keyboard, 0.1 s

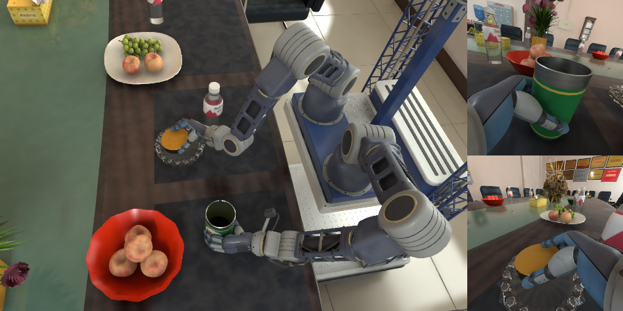R -89 945 690, -74 65 -16, -30 -11 95, 73, tips 12 -4 105, 18 75 108, 3 88 106, -11 84 102. L 51 964 404, -49 50 71, 84 5 54, 72, tips 12 5 105, 18 -79 105, 3 -80 105, -10 -76 102. Camera 1012, 8 83 56, 100 -9 0

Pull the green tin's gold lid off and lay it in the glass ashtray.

R> f2 j1 x16 L> x15
